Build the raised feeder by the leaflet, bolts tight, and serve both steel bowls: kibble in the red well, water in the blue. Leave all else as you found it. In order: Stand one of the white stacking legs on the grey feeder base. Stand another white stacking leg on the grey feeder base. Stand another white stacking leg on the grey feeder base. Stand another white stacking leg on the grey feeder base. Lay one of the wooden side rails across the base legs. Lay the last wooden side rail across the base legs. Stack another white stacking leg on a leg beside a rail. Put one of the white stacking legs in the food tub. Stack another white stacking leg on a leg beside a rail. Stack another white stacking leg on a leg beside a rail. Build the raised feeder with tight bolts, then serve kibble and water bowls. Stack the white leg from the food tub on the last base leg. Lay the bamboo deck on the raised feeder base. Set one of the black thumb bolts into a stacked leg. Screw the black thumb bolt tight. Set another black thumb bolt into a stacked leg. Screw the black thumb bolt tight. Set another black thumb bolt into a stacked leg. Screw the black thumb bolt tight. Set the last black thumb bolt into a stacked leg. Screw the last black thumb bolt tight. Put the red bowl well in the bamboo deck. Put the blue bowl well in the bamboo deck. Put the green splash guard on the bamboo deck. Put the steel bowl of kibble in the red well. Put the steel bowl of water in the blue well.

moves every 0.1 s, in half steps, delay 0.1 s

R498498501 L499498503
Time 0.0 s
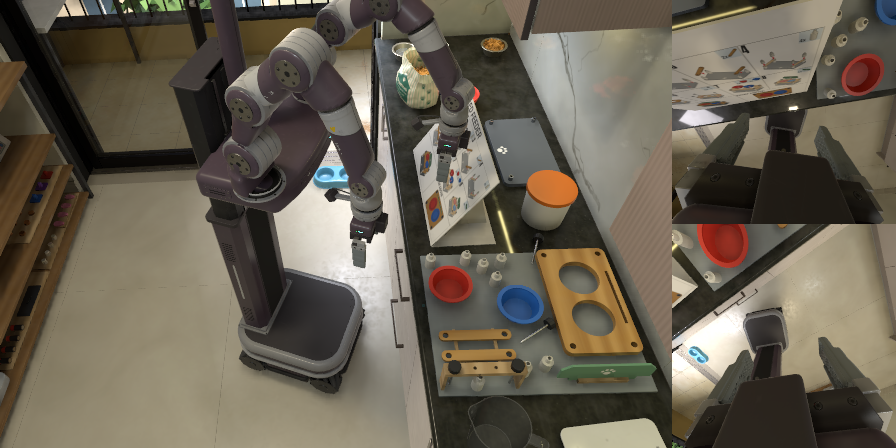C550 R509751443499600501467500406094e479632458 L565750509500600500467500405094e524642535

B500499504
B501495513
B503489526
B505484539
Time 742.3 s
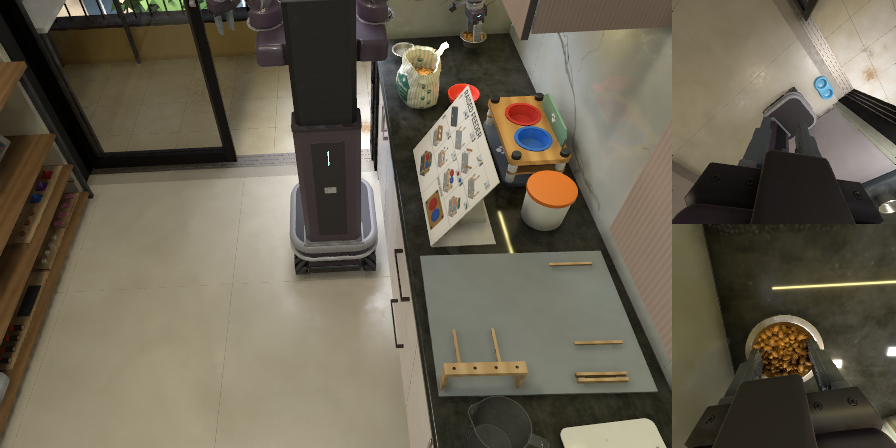C550 R628800750511599502516500401065e586689722 L386767721500600500574500567036e405645702

R413502529
R412494527503496504500
R411482519503482504500
R413470510503470504500
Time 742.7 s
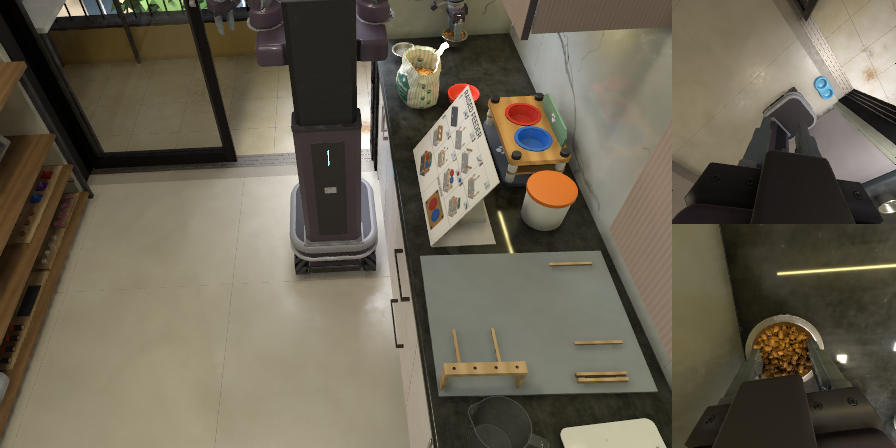C550 R610801756509599504516502401065e577685727 L386767721500600500574500567036e405645702

R420460500502464501500
R430450489500466500500
R447440472500470500500
R466434459500474500500
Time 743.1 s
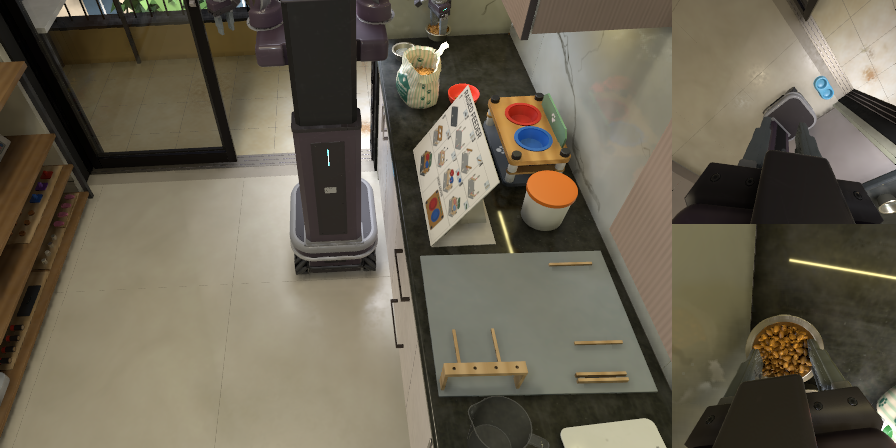C550 R594794756508599507539504408065e568674728 L386767721500600500574500567036e405645702

R490432446498482499500
R507430439496488498500
R515432436
R516434434498496499500
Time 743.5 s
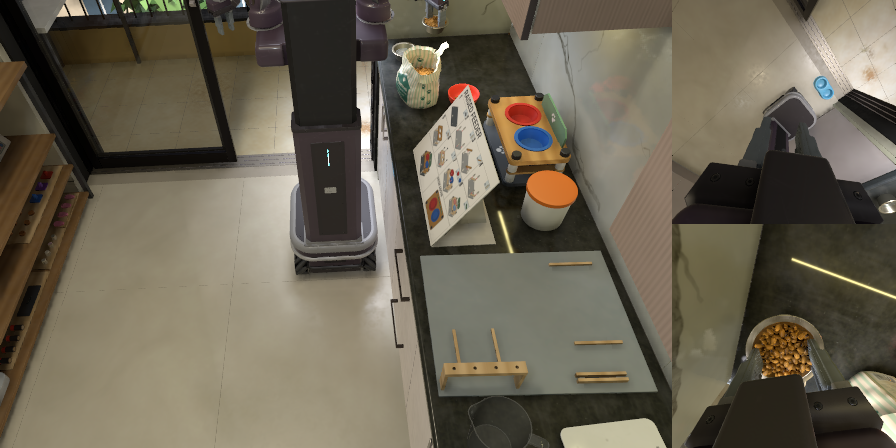C550 R590780746508599508551503414065e564660718 L385767721500600500574500567036e405645702

R515436432496498498500
R512440428
R509444425496504498500
R507448421498508499500
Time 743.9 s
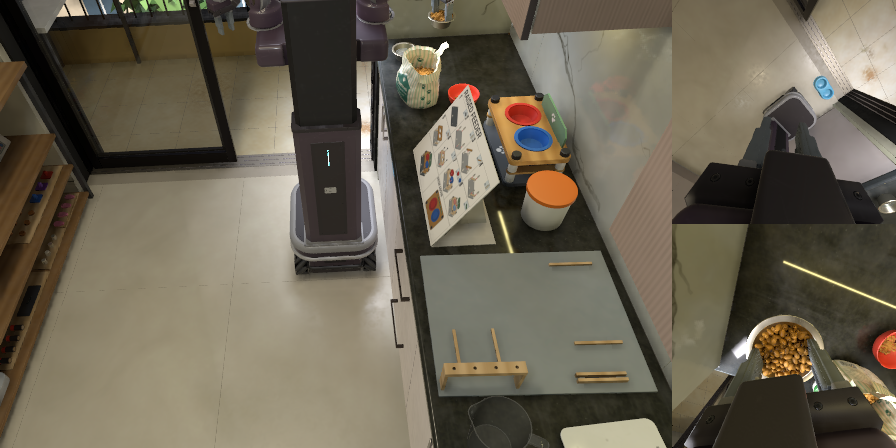C550 R593767733509599507553501415065e560650706 L385767721500600500574500567036e405645702

R506452418497512501500
R505454416497514501500
R502454417496514500500
R504454418496514498500
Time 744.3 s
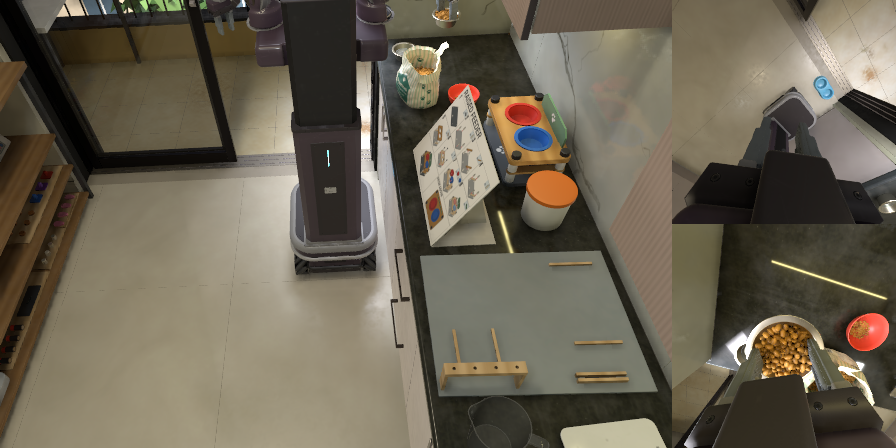C550 R595757716510599506546501411065e554642694 L385767721500600500574500567036e405645702

R504454418498516499500e470470461 Le501500498
R503458419497518501500
R503464433497516501500
R501474452500510500500
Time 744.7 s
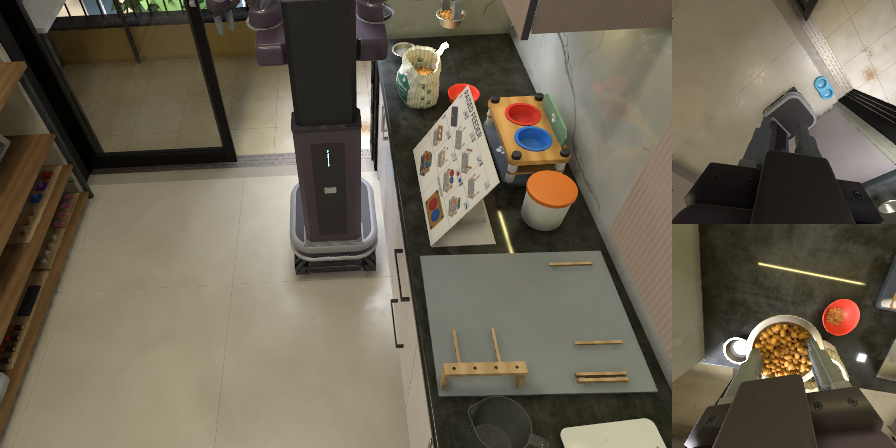C550 R595748700511599505536500407065e547636686 L385767721500600500574500567036e405645702

R501484474500506500500
hold
hold
hold
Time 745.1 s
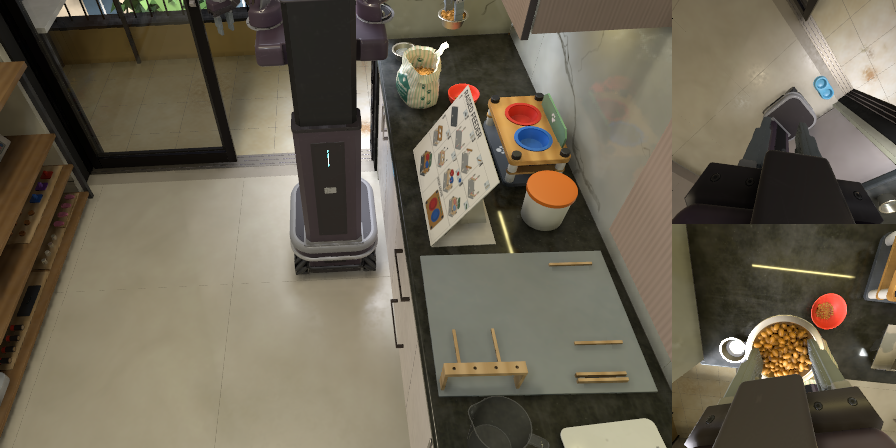C550 R595744693510599504531501405065e544635683 L385767721500600500574500567036e405645702

hold
hold
hold
hold
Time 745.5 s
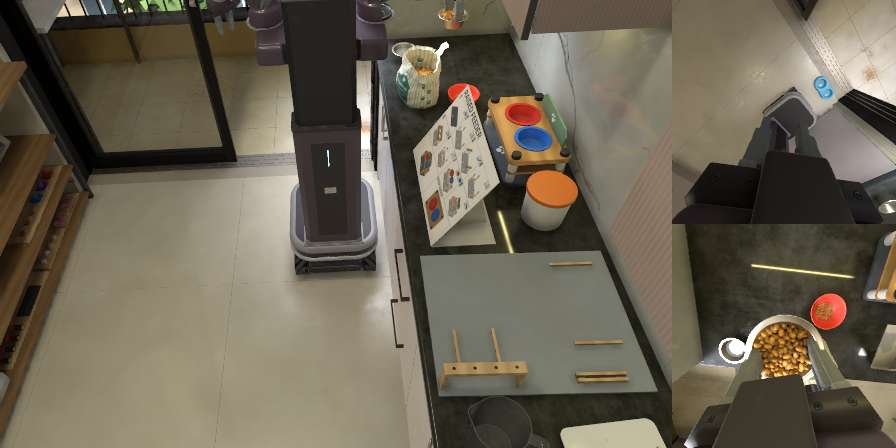C550 R596744693510599504531500405065e544635683 L385767721500600500574500567036e405645702

B499500500
B498500500
B497500500
B497500500
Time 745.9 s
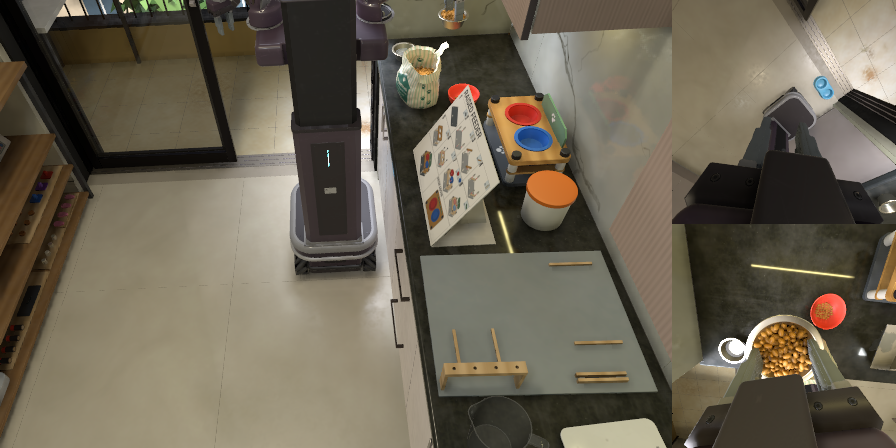C550 R596744693510599504531500405065e544635683 L385767721500600500574500567036e405645702

B496500500
B495500500
B494500500
B493500500
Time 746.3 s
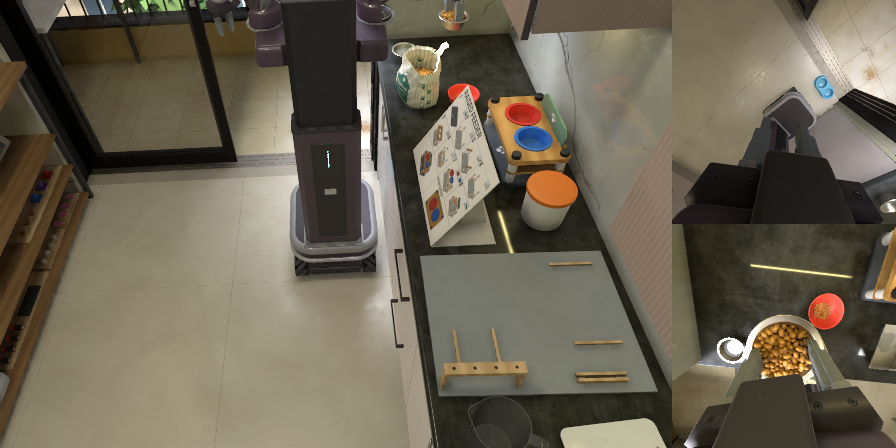C550 R596744691510599504531500405065e544635681 L386767719500600500574500567036e405645700

B493500500
B492500500
B492500500
B491500500
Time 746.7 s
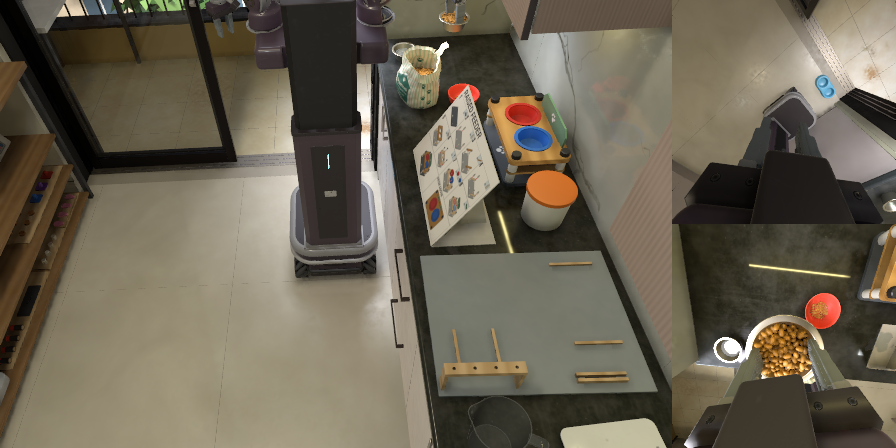C550 R596744688510599504531500405065e545635678 L386767716500600500574500567036e405645697

B491500500
B490500500
B489500500
B489500500
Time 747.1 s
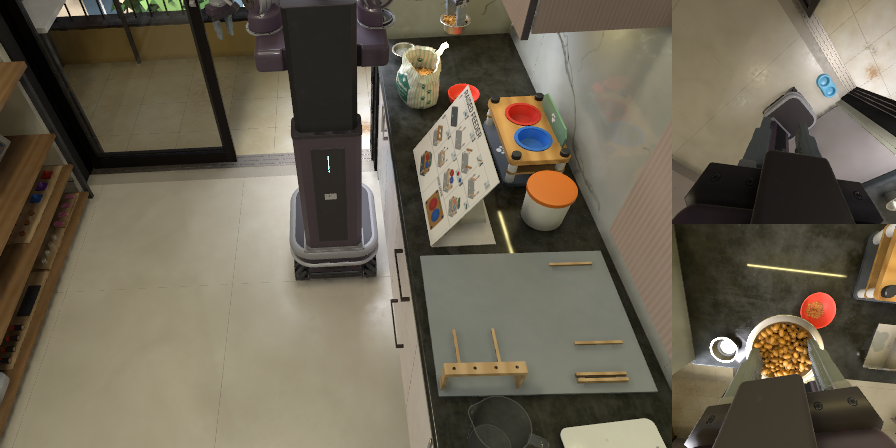C550 R596744684510599504531500405065e545635674 L386767712500600500574500567036e405645693

B489500500
B489500500
B489500500
B489500500
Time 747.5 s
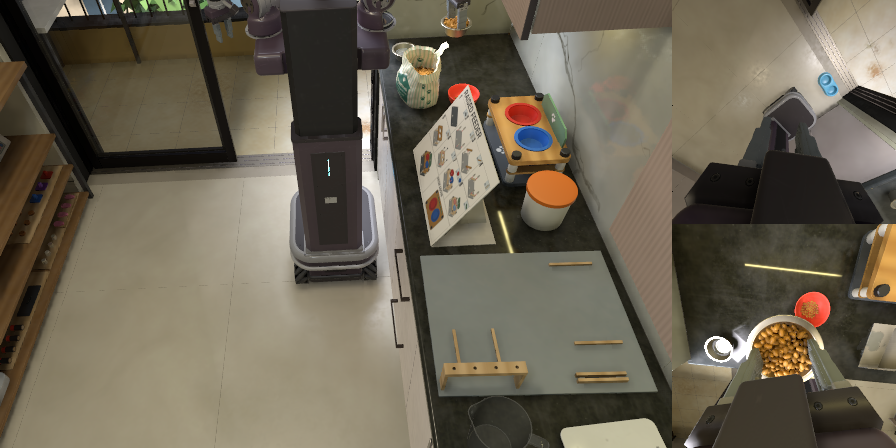C550 R596744680510599504531500405066e545635669 L386767707500600500574500567036e406645689

B489500500
B489500500
B489500500
B489500499
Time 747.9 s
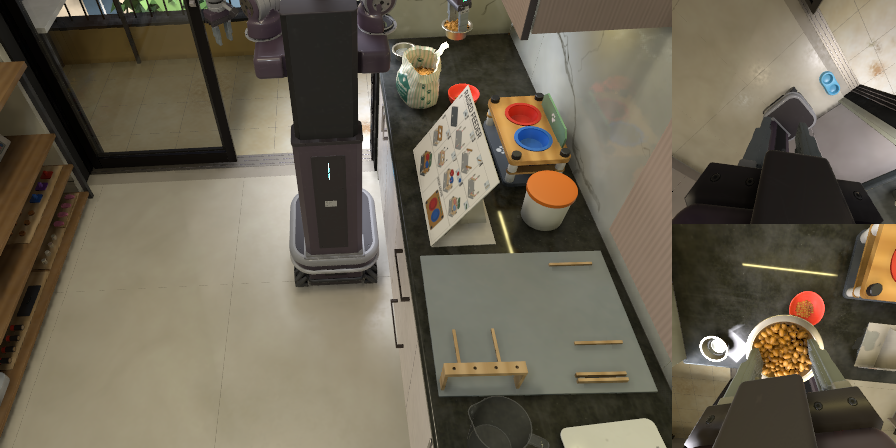C550 R596744675510599504531500405066e545635665 L386767703500600500574500567036e406645684

B490500499
B490500500
B490499500
B490499500
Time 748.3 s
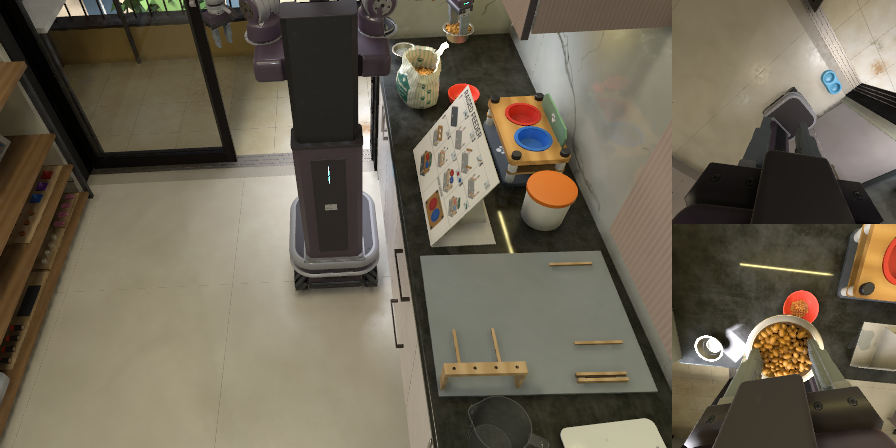C550 R596744670510599504531500405066e545635660 L386767698500600500574500567036e406645680

B491500500
B492500500
B493500500
B493500500
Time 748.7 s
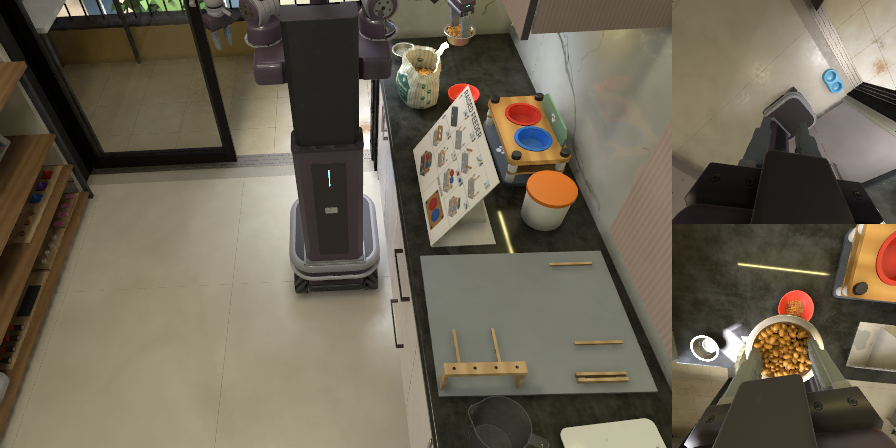C550 R597744666510599504531501405066e545635656 L387767694500600500574500567036e406645676

B494500500
B494500500
B495500500
B496500500
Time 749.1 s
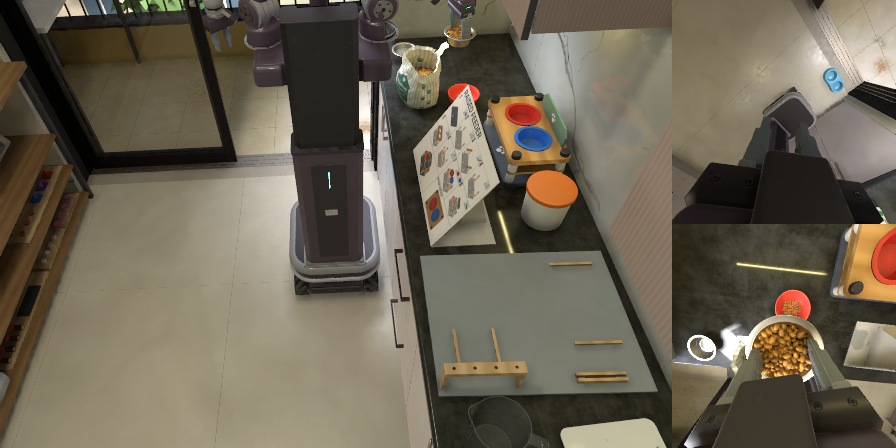C550 R597744664510599504531500405066e546635654 L387767692500600500574500567036e406645673

B497500500
hold
B499500500
hold
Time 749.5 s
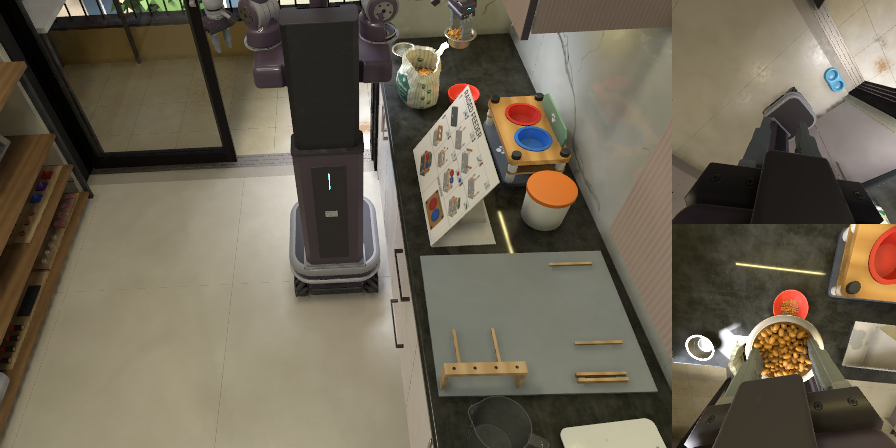C550 R597744662510599504531501405066e546635652 L387767690500600500574500567036e406645672

B499500500
B498500500
B497500500
B497500500
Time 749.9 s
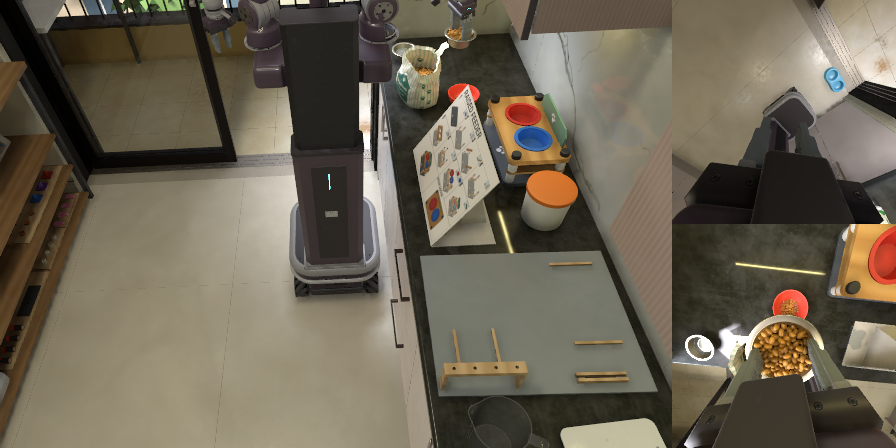C550 R597744662510599504531500405066e546635652 L387767690500600500574500567036e406645671

B496500500
B495500500
B493500500
B493500500
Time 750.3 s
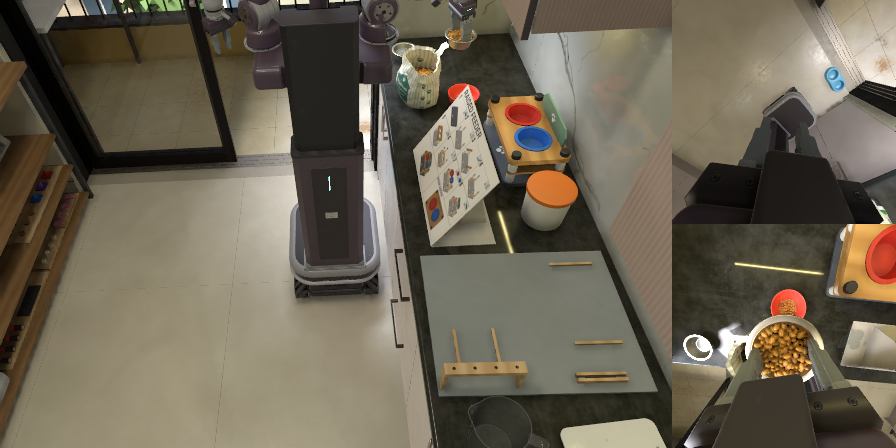C550 R597744660510599504531500405066e546635650 L387767688500600500574500567036e407645670

B492500500
B491500500
B491500500
B491500500
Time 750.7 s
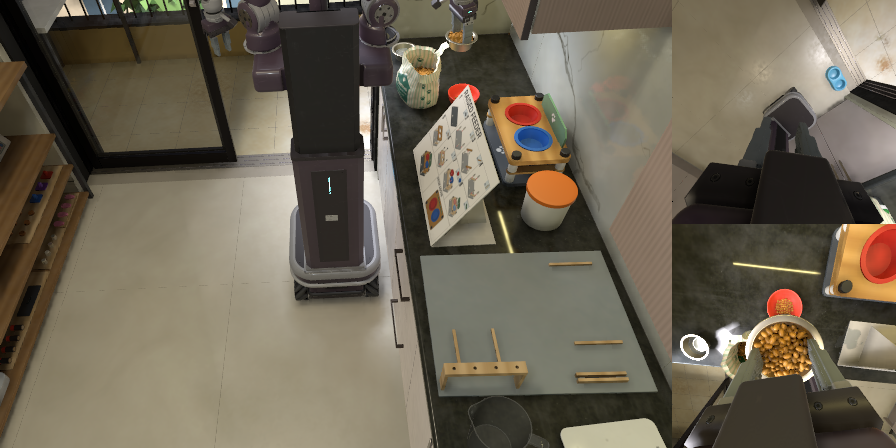C550 R597744657510599504531500405066e546635647 L387767685500600500574500567036e407645666

B490500500
B489500500
B489500500
B489500500
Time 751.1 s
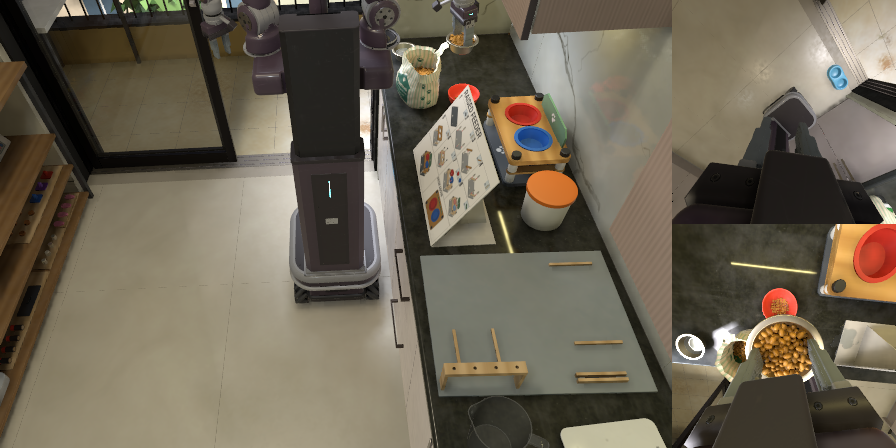C550 R597744653510599504531500405066e546635643 L387767681500600500574500567036e407645662

B489500500
B489500500
B489500500
B489500500
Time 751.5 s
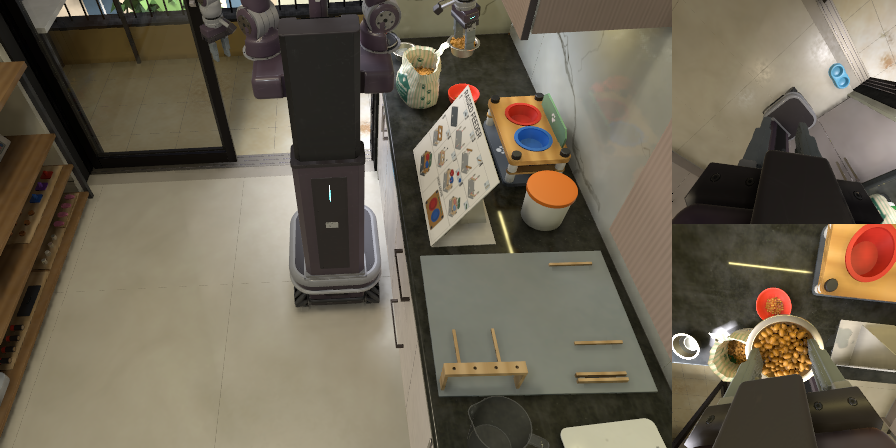C550 R597744648510599504531500405066e546635638 L387767676500600500574500567036e407645657

B490500500
B490500500
B491500500
B491500500
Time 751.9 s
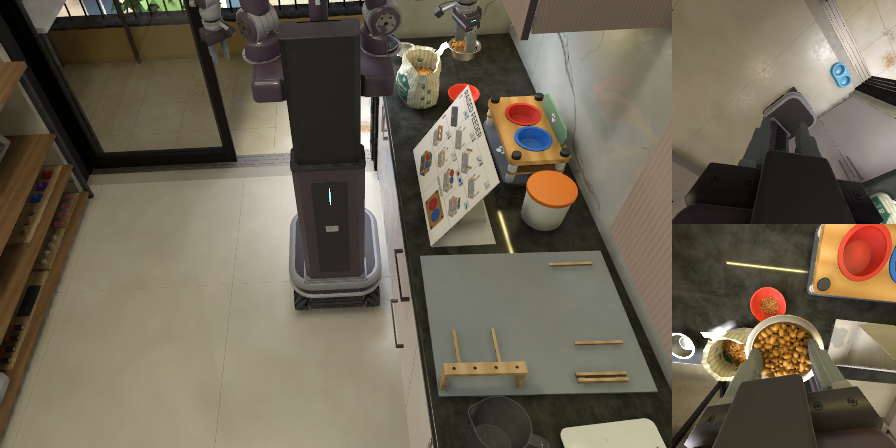C550 R597744644510599504531500405066e546635634 L387767672500600500574500567036e407645653

B492500499
B493500499
B494500500
B494500500
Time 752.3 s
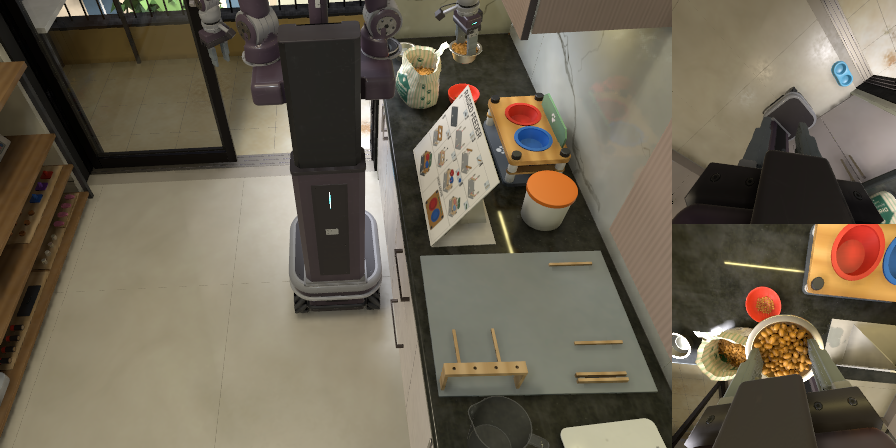C550 R598744640510599504531501405066e546635630 L388767668500600500575500567036e407645650

B495500500
B497500500
B498500500
hold
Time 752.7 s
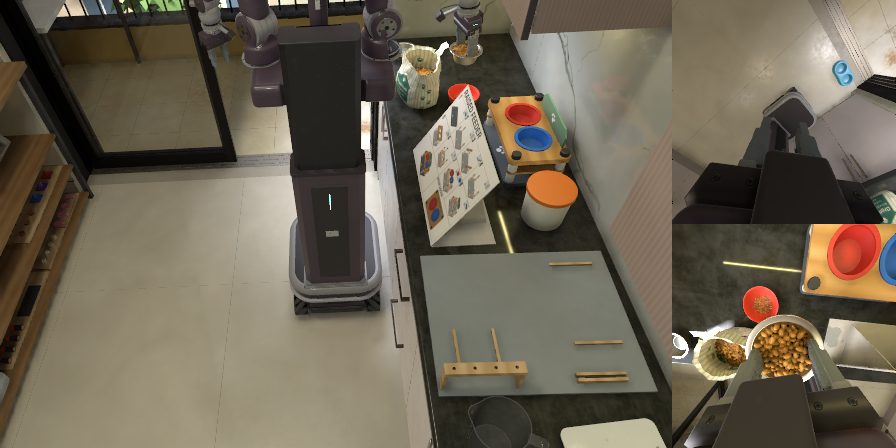C550 R598744638510599504531501405066e546635628 L388767666500600500575500567036e407645648

hold
hold
R500500500
R500506500e500506500 L500506500e500506500
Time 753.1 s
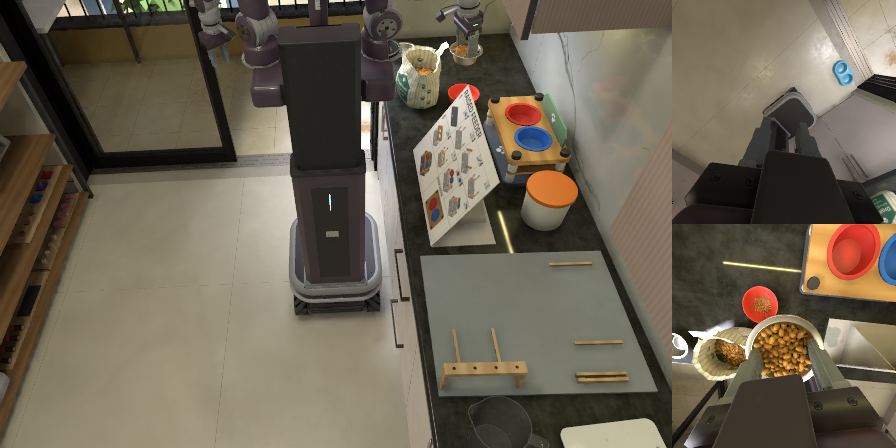C550 R598744638510599504531500405066e546635628 L388767666500600500575500567036e407645647

R500516500e500518500 L500518500e500518500
R500530500e498532499 L500532500e500532500
R498542499e500542500 L500542500e499542502
R498552499e506546501 L500552500e496550505
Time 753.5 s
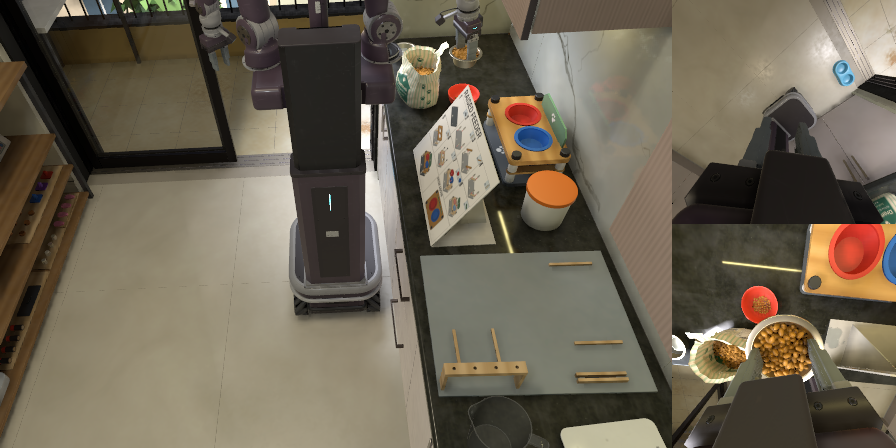C550 R598748638510599504531500405066e547638628 L388771666500600500575500567036e407649648

R500550500e506546501 L498552499e496550505
R500544500e500544500 L498546499e500546500
R500542500e498544499 L500544500e501544498
R498542499e498544499 L500542500e501542498
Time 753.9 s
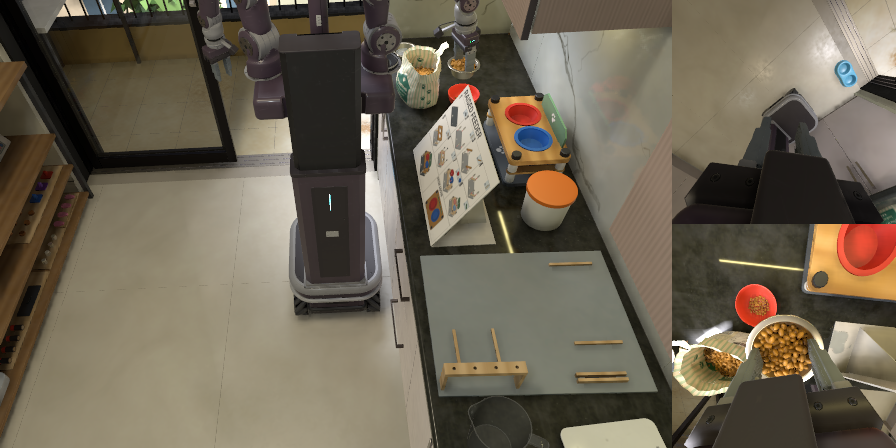C550 R598759638510599504531500405066e548648628 L387782666500600500575500567036e406660648

R498542499e500544500 L501542498e500542500
R500540500e498542499 L501540498e500542500
R500542500e500544500 L500542500e500544500
R500542500e498544499 L500542500e500544500
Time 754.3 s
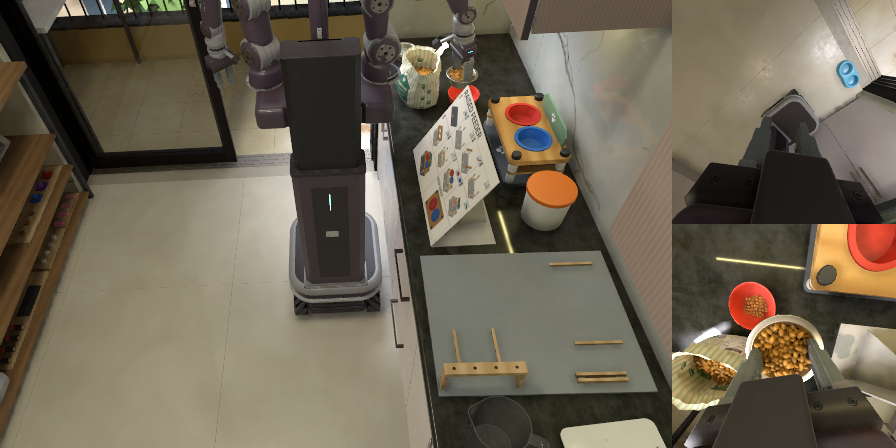C550 R598768638510599504531500405066e548657628 L388791666500600500575500567036e406669648

R500540500e498542499 L500542500e501542498
R500532500e494540499 L500536500e504538495
R498522499e489532499 L498522499e508528493
L498508499
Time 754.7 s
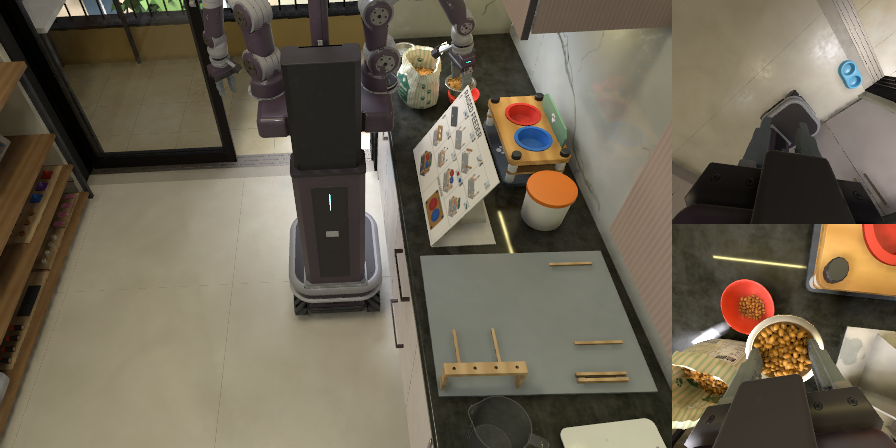C550 R598777638510599504531500405066e547667628 L388800666500600500575500567036e407678648

hold
hold
hold
hold
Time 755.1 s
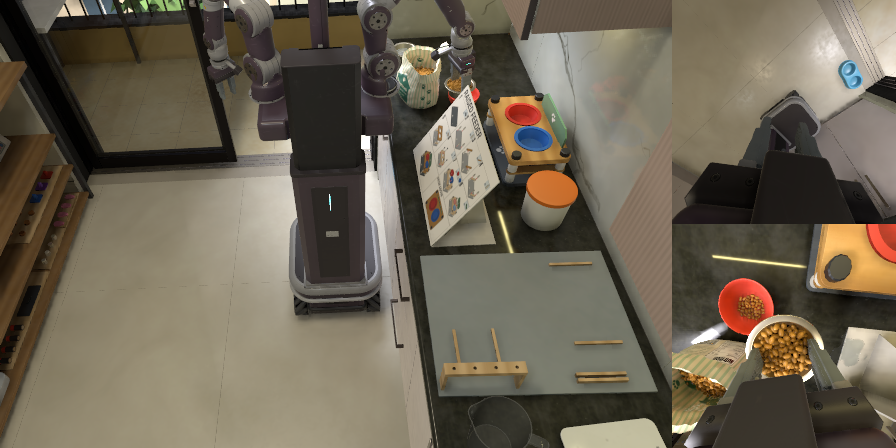C550 R598778638510599504531500405066e546668628 L387801666500600500575500567036e407679647

hold
L500500500
hold
hold
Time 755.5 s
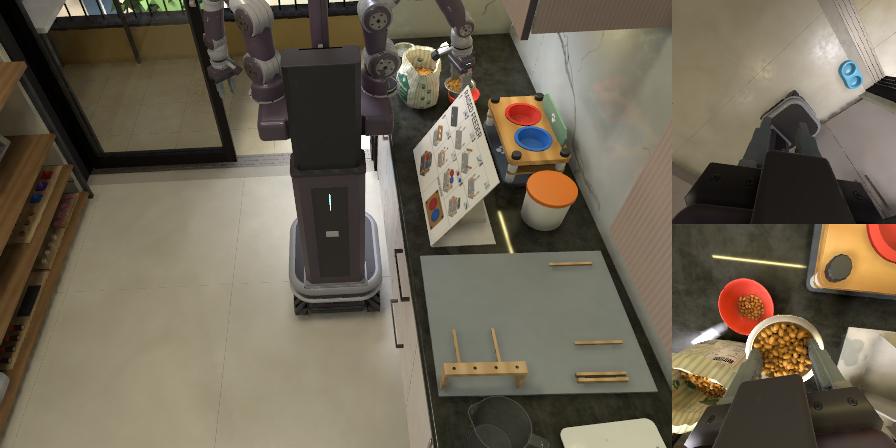C550 R598778638510599504531500405066e546668628 L388801666500600500575500567036e407679647

hold
hold
hold
hold
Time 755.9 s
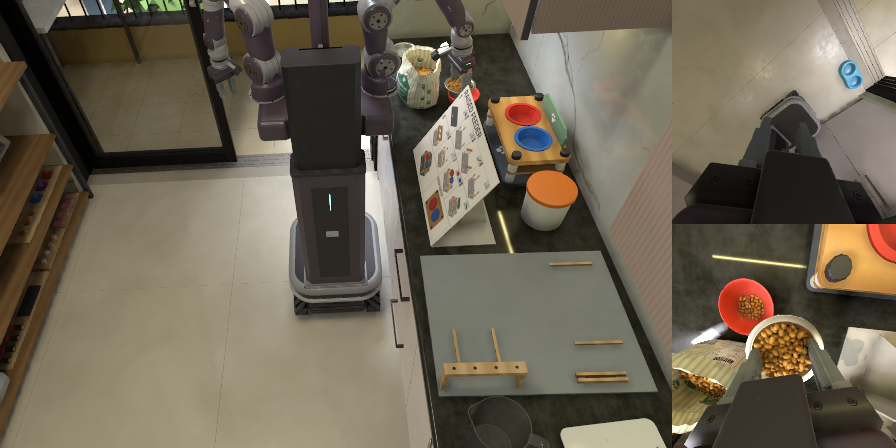C550 R598778638510599504531500405066e546668628 L388801666500600500575500567036e407679647

hold
hold
hold
hold
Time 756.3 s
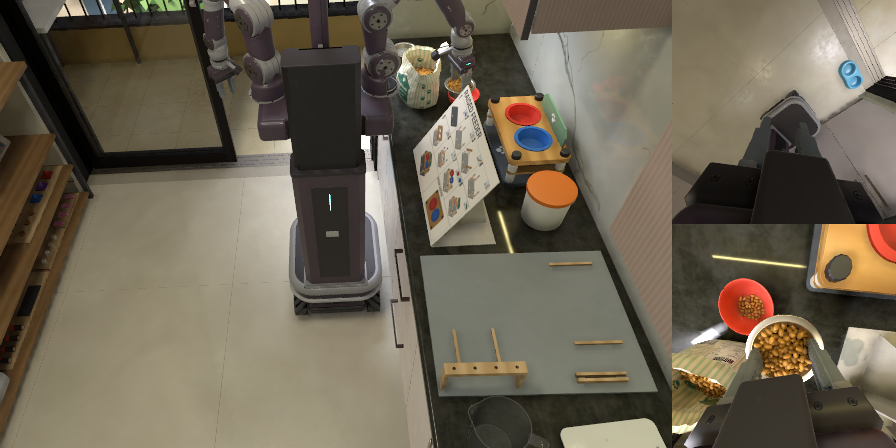C550 R598778638510599504531500405066e546668628 L388801666500600500575500567036e407679647

hold
hold
hold
hold
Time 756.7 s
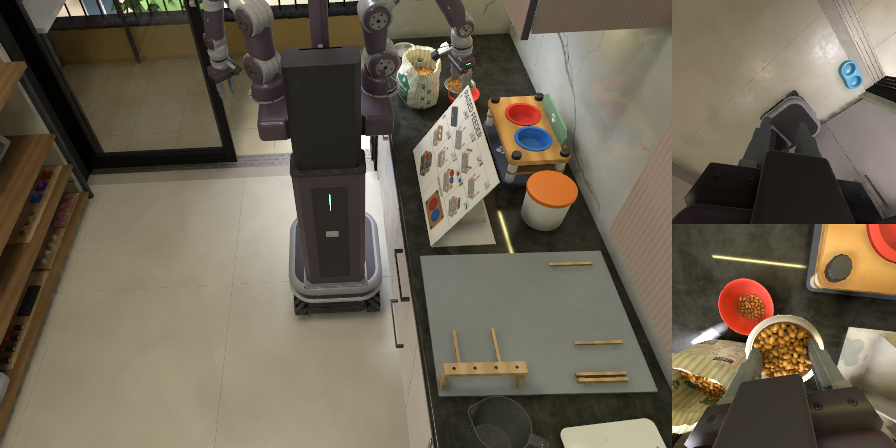C550 R598778638510599504531500405066e546668628 L388801666500600500575500567036e407679647

hold
hold
hold
hold
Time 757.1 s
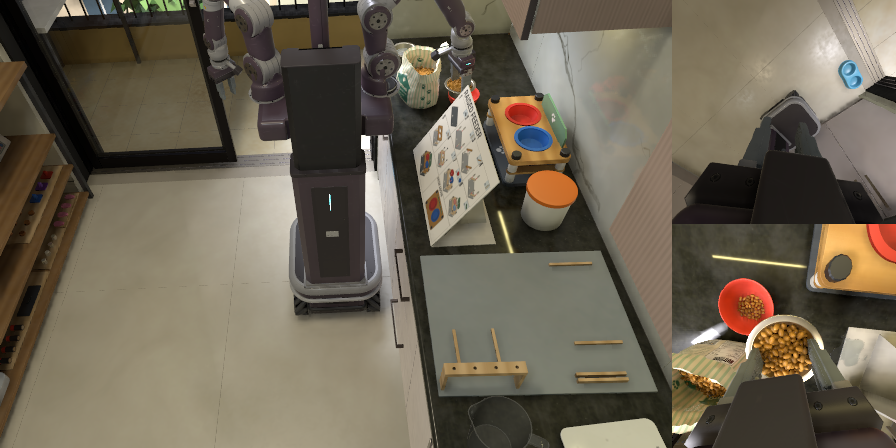C550 R598778638510599504531500405066e546668628 L388801666500600500575500567036e407679647

hold
hold
hold
hold
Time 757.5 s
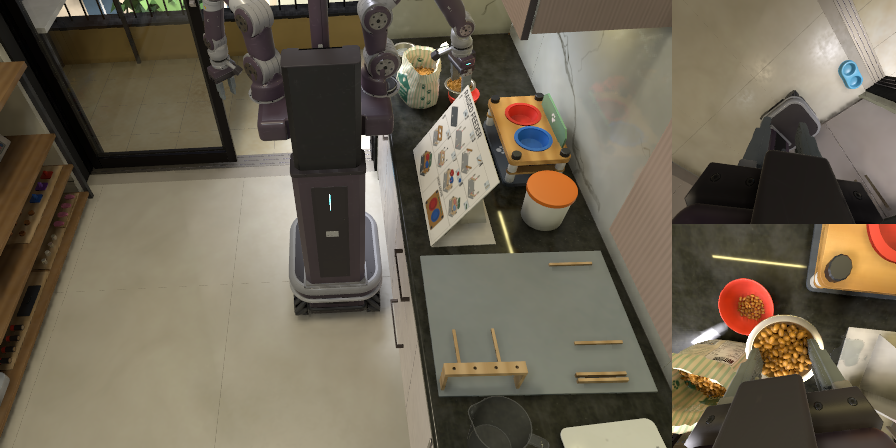C550 R598778638510599504531500405066e546668628 L388801666500600500575500567036e407679647

hold
hold
R519484493500502500500
R537470482500504500500e515492496 Le501500498
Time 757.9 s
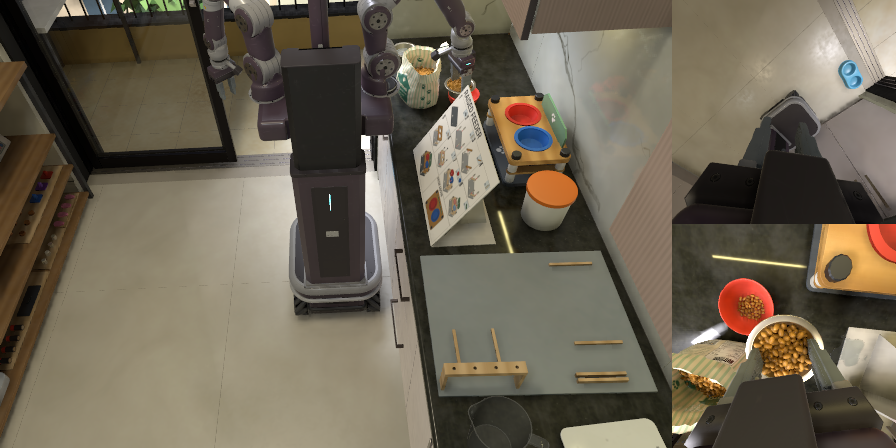C550 R598778638510599504531500405066e546668628 L388801666500600500575500567036e407679647

R548464465500508500500
R548466450500516500500
R536474438500526500500
R524482427500532500500
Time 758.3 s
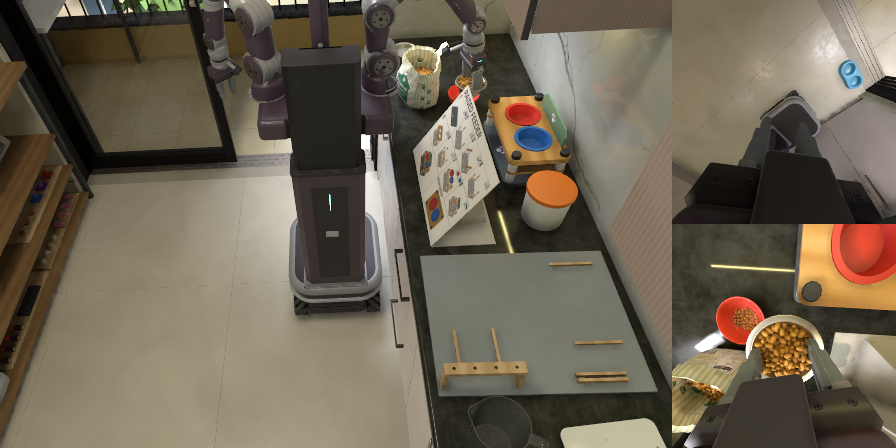C550 R607772631510599504525501403066e550667626 L388801666500600500575500567036e407679647

R524492421498532499500
R535498421498530499500
R553504430498518499500
R567508439498508499500
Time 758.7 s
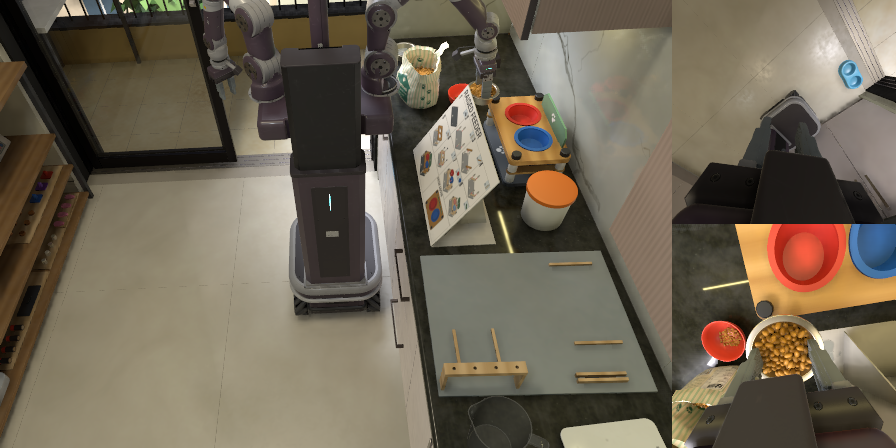C550 R613770616511599502503502400066e554668621 L387801666500600500575500567036e407679647

R576510447498500499500
R581510456498494499500
R586508472498484499500
R587506490498478499500
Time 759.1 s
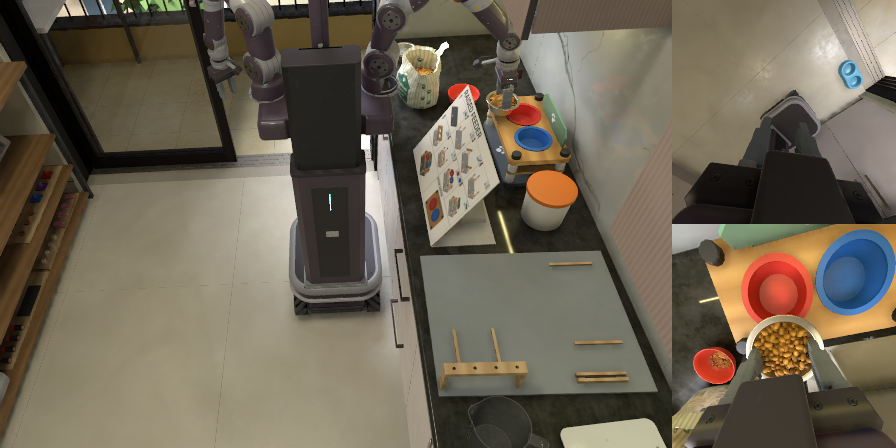C550 R629772605510599502501502400066e567674616 L388801666500600500575500567036e407679647

R577502506499476497500
R559500515499476497500
R532498513
R510498507
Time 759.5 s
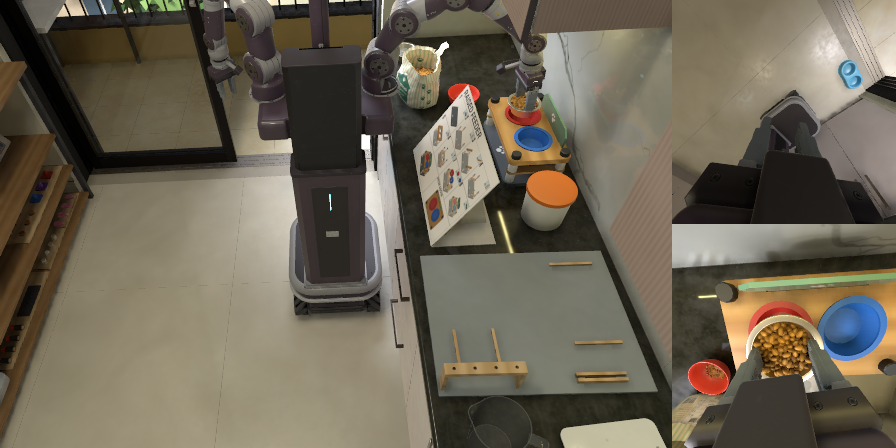C550 R645773604510599503518501402066e579682614 L388801666500600500575500567036e407679647

hold
R497498501500498500500
hold
hold
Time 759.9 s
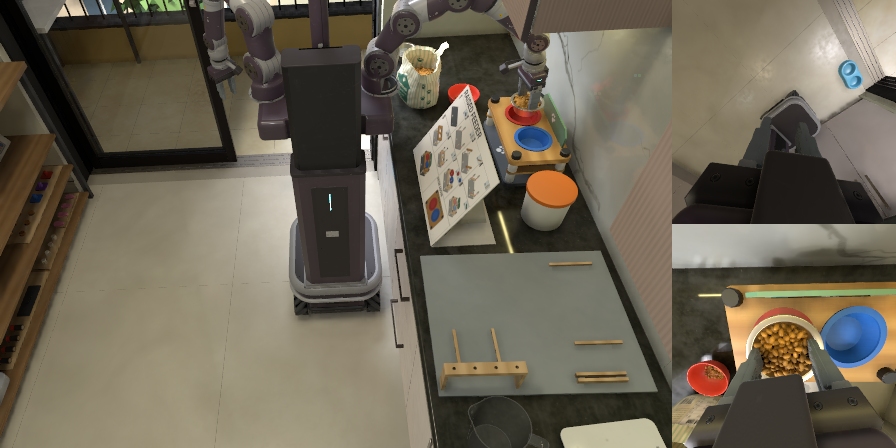C550 R646773605510599503520501402066e580683615 L388801666500600500575500567036e407679647

hold
hold
hold
hold
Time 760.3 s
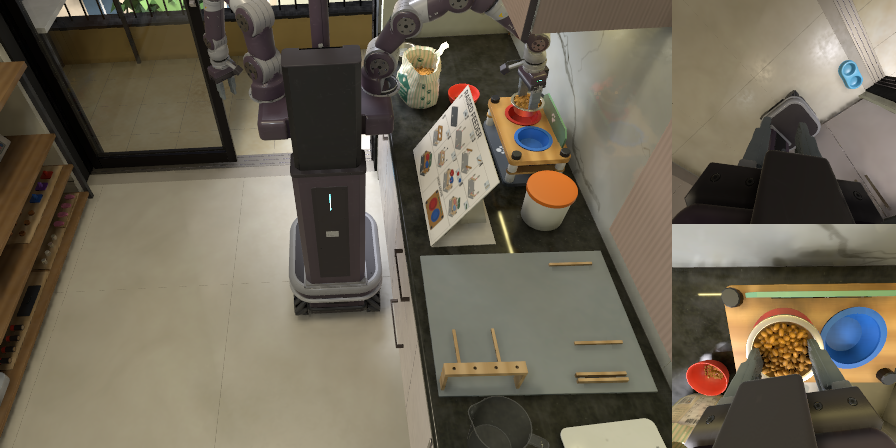C550 R646773605510599503521501402066e580683615 L388801666500600500575500567036e407679647

hold
hold
hold
hold
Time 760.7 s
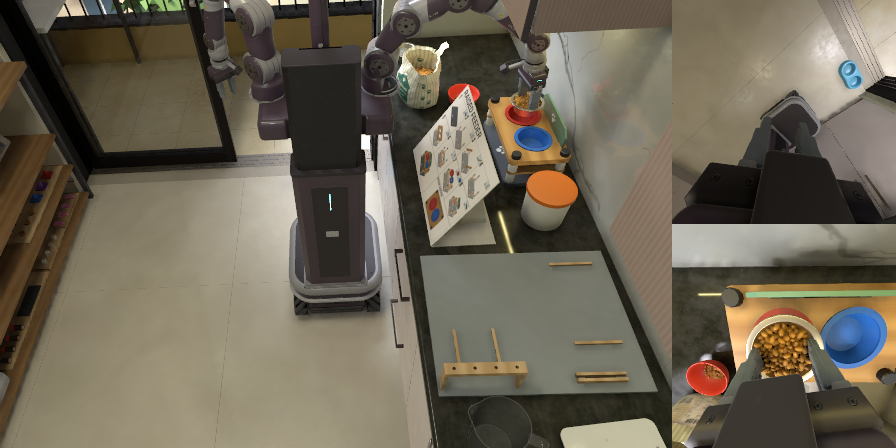C550 R646773605510599503521501402066e580683615 L388801666500600500575500567036e407679647

hold
hold
hold
hold
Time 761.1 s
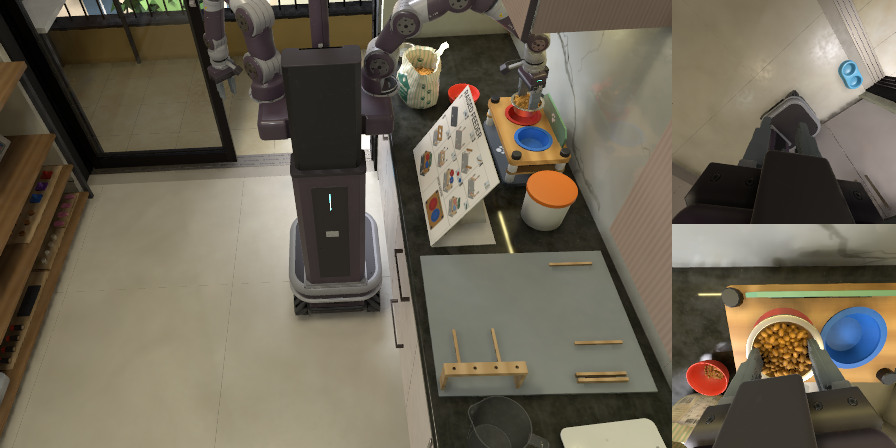C550 R646773605510599503521501402066e580683615 L388801666500600500575500567036e407679647

hold
hold
hold
hold
